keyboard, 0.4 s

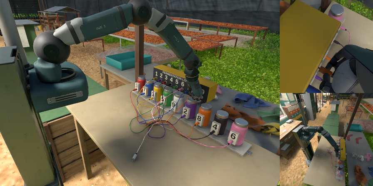R 302 467 875, -10 79 60, 49 57 -66, 0, tips 15 37 104, 18 58 108, 5 40 64. Base. Camera 1540, 0 46 89, 100 0 0

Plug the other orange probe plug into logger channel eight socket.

> d2 r1 w1
